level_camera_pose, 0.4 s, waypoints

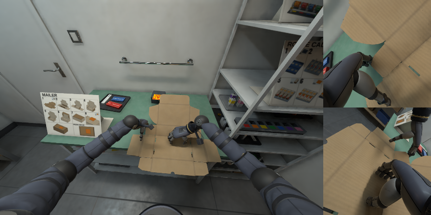R 102 625 365, 0 100 0, -100 0 9, 64, tips 15 6 124, 21 85 125, 4 85 125, -13 86 122, -28 88 109. L -117 615 438, -1 100 -7, -25 -7 -97, 96, tips 16 12 123, 21 -106 124, 4 -106 125, -13 -107 121, -28 -104 102. Base. Head 5 42. Camera 1442, 0 66 75, 100 0 0
R526656341500600500400500509064t500500500i500500500m500500500r500500500l500500500 L471654360499600493475493403096t500500500i500500500m500500500r500500500l500500500 B500500500 E500500

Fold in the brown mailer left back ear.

R526659341500600500400500509061t499504500i501500500m499502501 L471653359498600494475494403096t501500500i501497499l500499500
